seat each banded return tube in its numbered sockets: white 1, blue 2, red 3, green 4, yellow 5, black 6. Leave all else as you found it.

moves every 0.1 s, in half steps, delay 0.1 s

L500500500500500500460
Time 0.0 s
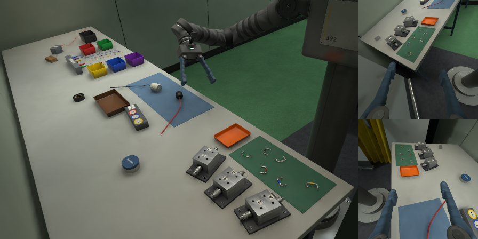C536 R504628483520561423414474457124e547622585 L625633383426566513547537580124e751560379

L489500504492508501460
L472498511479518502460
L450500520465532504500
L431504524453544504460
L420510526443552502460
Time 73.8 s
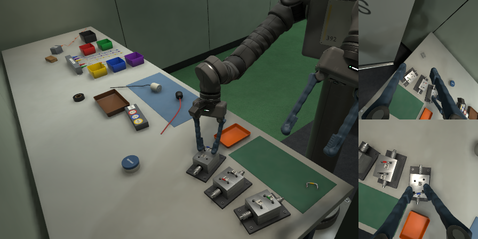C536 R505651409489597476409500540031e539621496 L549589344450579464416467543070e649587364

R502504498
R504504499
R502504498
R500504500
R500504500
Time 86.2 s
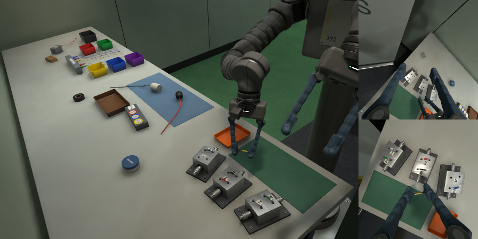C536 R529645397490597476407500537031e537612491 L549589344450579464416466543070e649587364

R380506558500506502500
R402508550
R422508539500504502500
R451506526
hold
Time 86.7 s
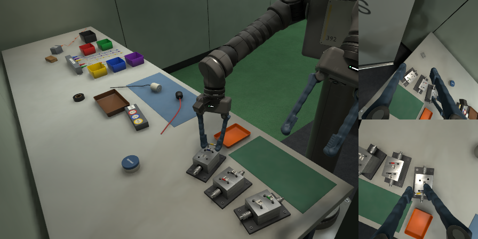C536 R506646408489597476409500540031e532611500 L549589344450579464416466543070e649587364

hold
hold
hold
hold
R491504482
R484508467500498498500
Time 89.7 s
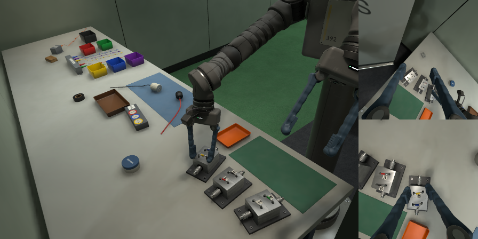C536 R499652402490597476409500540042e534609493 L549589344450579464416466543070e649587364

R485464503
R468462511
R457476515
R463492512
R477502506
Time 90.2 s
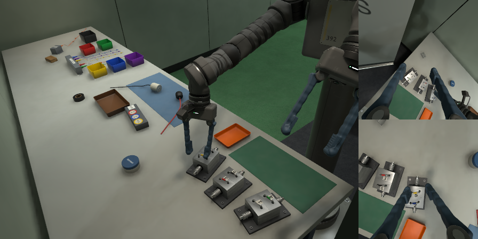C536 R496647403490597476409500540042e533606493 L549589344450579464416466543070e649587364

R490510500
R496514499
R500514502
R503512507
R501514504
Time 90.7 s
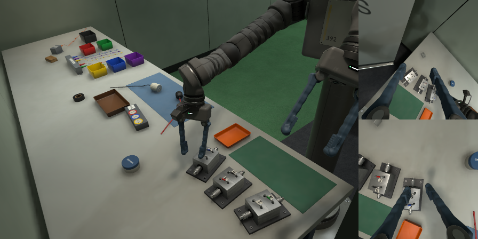C536 R493648403490597476408500540042e533605493 L549589344450579464416466543070e649587364

R502516502
R500516502
hold
R500512502
hold
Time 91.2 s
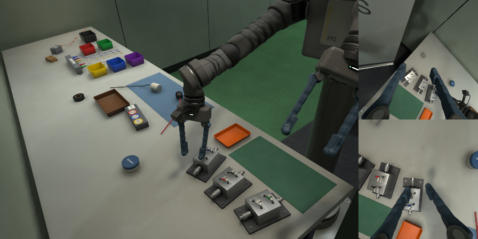C536 R493650404490596476409501541042e533606493 L549589344450579464416466543070e649587364

hold
R501488504
R505468507502500502540
R513438517500500502540e490490510
R526414527500500502540
R543408546500500500540
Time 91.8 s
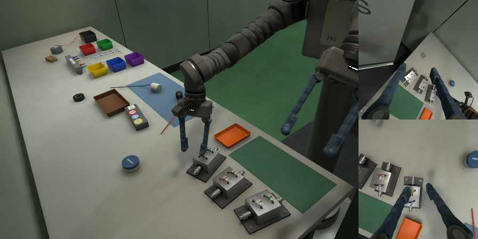C536 R494644405489596476409500541056e532606494 L549589344450579464416466543070e649587364

R558414565500500500521
R569432579
R572454584
R568476577
R556490561
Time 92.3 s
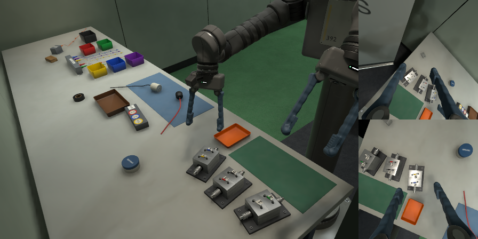C536 R505630418488596475409499541090e527605506 L549589344450579464416466543070e649587364

R537498541
hold
R508502510
hold
hold
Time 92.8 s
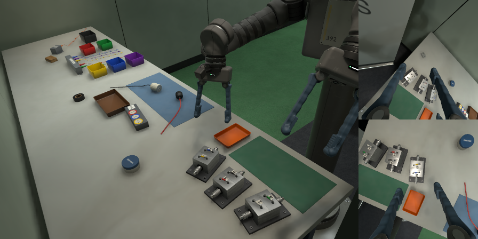C536 R511629424489596475409500541090e524605515 L549589344450579464416466543070e649587364

hold
hold
hold
hold
hold
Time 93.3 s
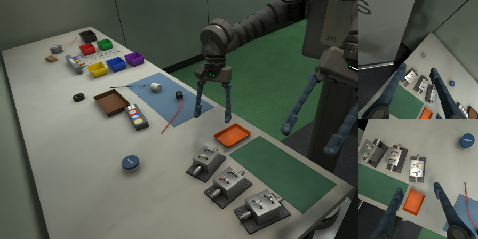C536 R511629424489596476409500541090e524605515 L549589344450579464416466543070e649587364

hold
hold
hold
hold
hold
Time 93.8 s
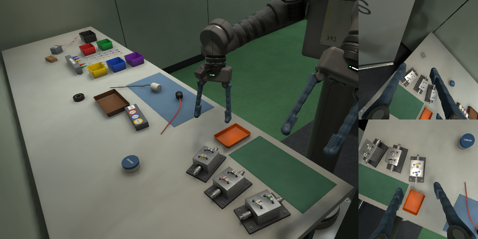C536 R511629424489596476409500541090e524605515 L549589344450579464416466543070e649587364

done
